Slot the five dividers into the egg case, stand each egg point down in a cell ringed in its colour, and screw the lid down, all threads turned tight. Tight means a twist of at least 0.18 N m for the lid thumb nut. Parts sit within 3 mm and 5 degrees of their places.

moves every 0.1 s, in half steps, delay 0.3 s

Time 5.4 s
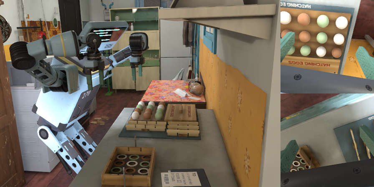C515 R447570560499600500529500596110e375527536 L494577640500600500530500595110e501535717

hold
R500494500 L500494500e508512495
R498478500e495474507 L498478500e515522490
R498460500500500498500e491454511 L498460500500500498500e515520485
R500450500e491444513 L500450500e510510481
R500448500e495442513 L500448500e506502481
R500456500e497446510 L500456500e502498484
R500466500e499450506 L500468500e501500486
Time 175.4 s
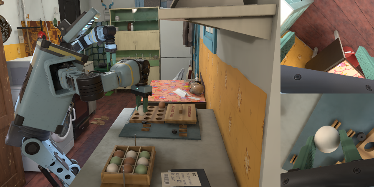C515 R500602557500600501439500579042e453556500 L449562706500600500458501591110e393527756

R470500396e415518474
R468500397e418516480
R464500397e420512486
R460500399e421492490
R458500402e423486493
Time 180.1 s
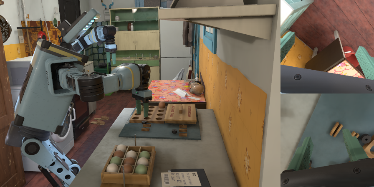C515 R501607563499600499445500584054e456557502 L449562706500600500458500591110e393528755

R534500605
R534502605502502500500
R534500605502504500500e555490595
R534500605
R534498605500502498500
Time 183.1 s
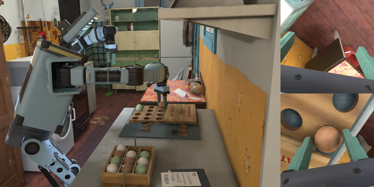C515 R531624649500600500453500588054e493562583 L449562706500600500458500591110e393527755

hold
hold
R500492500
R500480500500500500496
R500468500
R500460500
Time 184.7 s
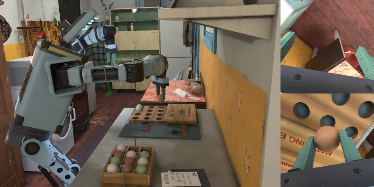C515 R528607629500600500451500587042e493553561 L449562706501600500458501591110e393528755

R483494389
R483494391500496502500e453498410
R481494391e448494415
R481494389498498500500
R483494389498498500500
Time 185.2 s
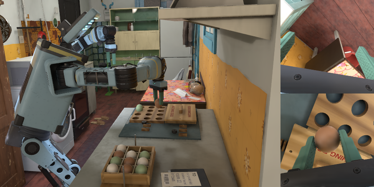C515 R523606599500600500449500586042e484554533 L449562706500600500458501591110e393528755

R483496391498496500500
R483494391500496500500
R481494391
R481494391500498502500
R481494391498496502500
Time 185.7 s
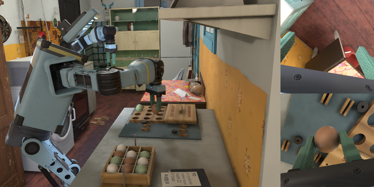C515 R517604570500600500446500584042e468554512 L449562706500600500458501591110e393527756

R481494391498496500500
R481494389
R481494389500498500500e439510470
R481496391500496500500e443512475
R481496391e450512481
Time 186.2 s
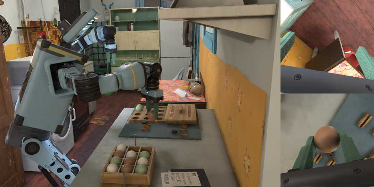C515 R512603540500600500443500582042e449556498 L449562706500600500458501591110e393527756

R481496391498498500500
R482506397498498502500
R485516407498496500500
R489526431
R495530464
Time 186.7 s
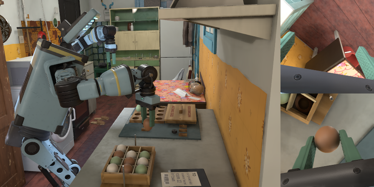C515 R507602510500600500441500581042e433559492 L449562706501600500458501591110e393528755

R499524490500500500500
R500512500
hold
hold
hold
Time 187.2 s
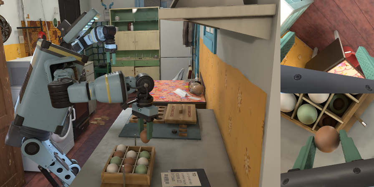C515 R504608495500600500440500580042e428559491 L449562706501600500458500591110e393528755

R500508500
R502518500
R502534500e502508500
R500544500e500508500
R500544500e500502500
R500536500e502502500
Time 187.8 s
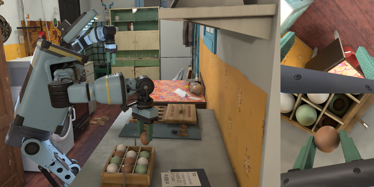C515 R504610495500600500440500580042e428559491 L449562706500600500458500591110e393528755

R500524500
R500516500
R500510500
R500502500500500500512
R500502500
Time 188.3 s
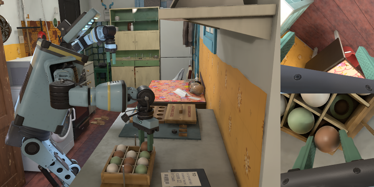C515 R504620496500600500440500580042e428560491 L449562706501600500458501591110e393527755

hold
hold
hold
hold
R500488500
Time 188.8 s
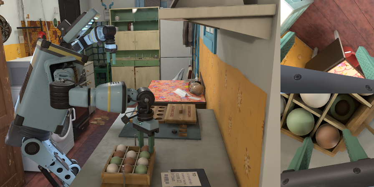C515 R504621495500600500440500580054e428560491 L449562706500600500458500591110e393527755

R500472502
R499446514
R497432530
R496448563
R495472591e512502503
R494490605e523502506
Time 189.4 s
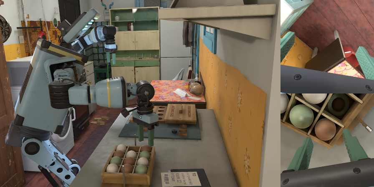C515 R504613498500600500440500580054e428559491 L449562706500600500458500591110e393527755

R494498607e529502507
R494500607
R492500609
R492500609
R492502609
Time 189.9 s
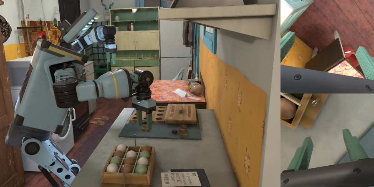C515 R503607523500600499440500580054e432559492 L449562706500600500458500591110e393527755

R492502609
R494500609
R494500609502498498500
R492500607
R492500609
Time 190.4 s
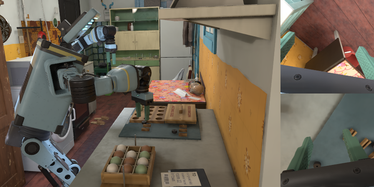C515 R501607552500600499440500580054e446557497 L449562706500600500458500591110e393527755

R492500609e576484563
R492500609e573484571
R492498609e570488576
R490502607e566494584
R492502607e561494589
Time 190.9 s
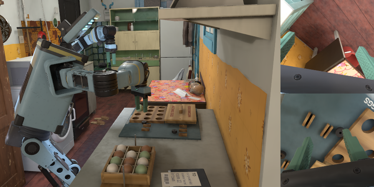C515 R499607582500600499439501579054e466555510 L449562706500600500458500591110e393528755

R492500609e555494593
R492498609e547492596
R490502607e539492597
R492504605
R493514595
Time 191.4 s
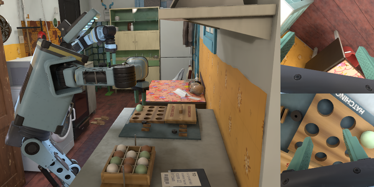C515 R498607611500600499439501579054e484552533 L449562706501600500458500591110e393528755

R494526581
R497530551
R498530520
R500518502
hold
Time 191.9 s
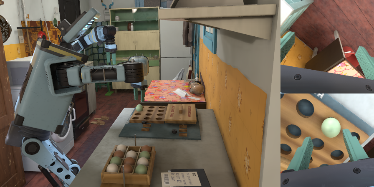C515 R496611636500600499439501579054e492553559 L449562706500600500458500591110e393527755

hold
hold
R500510498
R498520496
R498532496
R500536498
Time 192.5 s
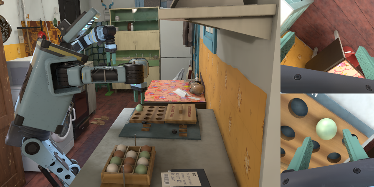C515 R496614637500600500439501579054e493555561 L449562706501600500458500591110e393527755

R500534498
R500524500e500504500
R500514500
hold
hold
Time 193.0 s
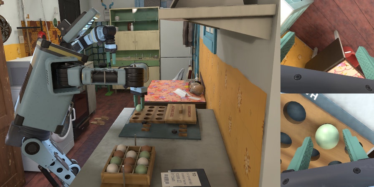C515 R496622637500600500439500579054e493559561 L449562706500600500458500591110e393527755

R500500500500500500485
hold
hold
hold
R500498500
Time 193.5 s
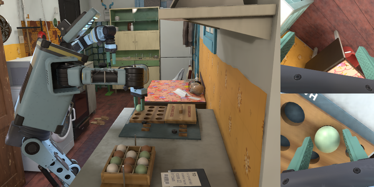C515 R496624637500600500439500579050e493559561 L449562706500600500458500591110e393527755

R500486500500500500496
R500474500
R500462500
R500454500
R500446500
R501442494
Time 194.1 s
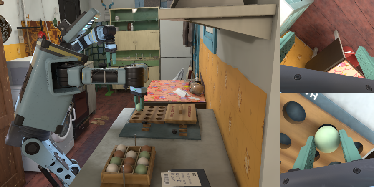C515 R496621637500600500439500579042e493558561 L449562706500600500458500591110e393527755

R505438467
R508440437e488472437
R511462410e480482414
R512486394e470500402
R511496388e460502393
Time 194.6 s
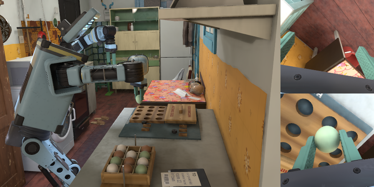C515 R496607634501600500439501579042e492552557 L449562706500600500458501591110e393527755

R511502388
R509502387
R507500387
R505500387
R503500387
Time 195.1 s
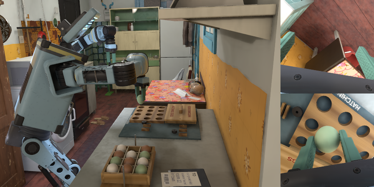C515 R499602606501600500439500579042e483550531 L449562706501600500458501591110e393527755

R501498389
R499498390
R499498388
R497500388
R495500388498502502500
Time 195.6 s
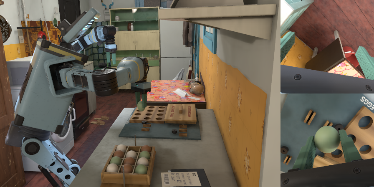C515 R499602576501600500439500579042e464554508 L449562706501600500458501591110e393527756

R493500388e424518463 Le500500500
R491500388
R489500389
R489498389
R487498389
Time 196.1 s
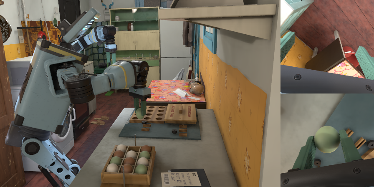C515 R498602546500600500439500580042e442557495 L449562706501600500458501591110e393527755

R485500389e447512489
R483502391e453514492
R484510401e457510494
R486520415e463504495
R491530447e478504498
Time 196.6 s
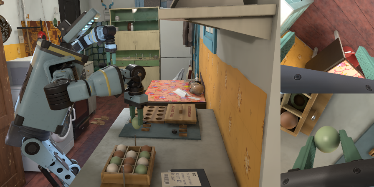C515 R495602515500600500439500580042e424561490 L449562706501600500458501591110e393527755

R498530480
R502518496
hold
hold
hold
